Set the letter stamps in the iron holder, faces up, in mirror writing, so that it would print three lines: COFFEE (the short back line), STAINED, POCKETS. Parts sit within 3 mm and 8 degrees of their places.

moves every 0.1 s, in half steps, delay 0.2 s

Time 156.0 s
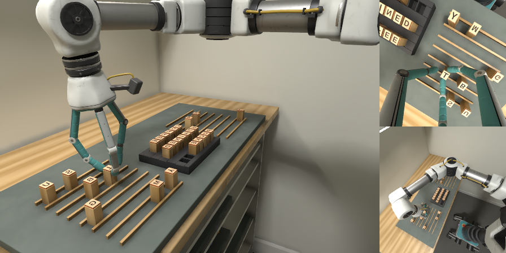C522 R458572376507599514453516413017t500488700i515507701m485507701e518499426

hold
Ri493499497
R502498498
R502496498
R502478498i494499498
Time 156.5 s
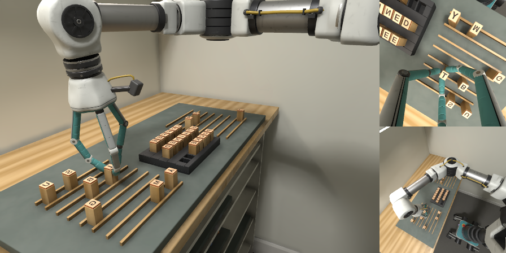C522 R458572376507599514453516413017t500487698i515506699m485506699e518499427

R502458498500498500500
R504442497500494500500
R508438501500486500500
R519442505500464500500
R530450511500438498500m506499498
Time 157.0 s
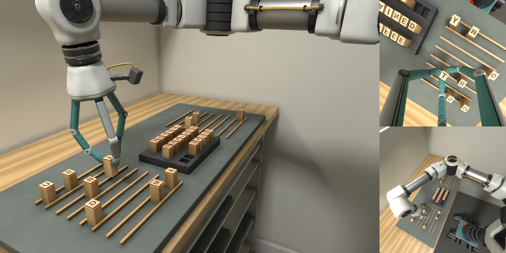C522 R459563376506599514457515411017t500487698i514506699m485506699e518495427

R543464515500408498500
R550476520500386500500
R556486521500374500500
R559492522502370500500
R559496524502368500500
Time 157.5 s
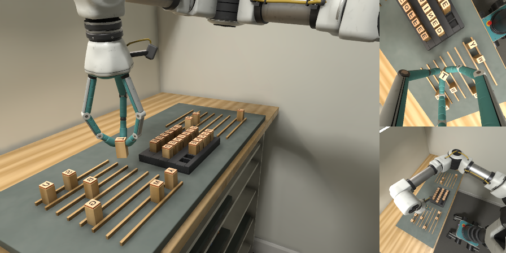C522 R466558380497599515518515403016t500487698i514506699m486506699e527491436

R557498525502368500500
R557498525500368498500e586510564
R555498525500368498500
R555498527502366500500
R553498527502366500500
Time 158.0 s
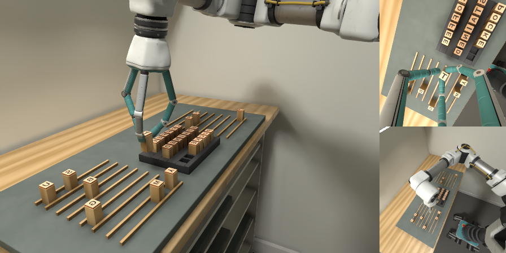C522 R477557385486599506590516459016t500487698i514506698m486506699e543492449

R553498527500366500500
R551498526500368500500
R551498526500372500500
R551498524500378500500e567514525
R551500524500400500500e560512520
